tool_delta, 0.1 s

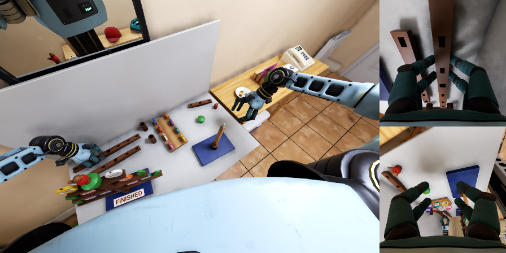R 244 513 365, -41 91 -9, 22 1 -98, 49, tips 19 -33 131, 19 33 131, -19 32 131, -19 -32 131. L -462 634 184, 14 99 9, -56 0 83, 18, tips 19 16 130, 19 -18 131, -19 -17 130, -19 17 130. Base. Head -14 60. Camera 663, 0 87 50, 100 0 0

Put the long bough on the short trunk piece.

R500500500500500500501t500500500i500500500m500500500r500500500 L497501484500500500485t500485493i500527487m500524488r500475488 B500500500
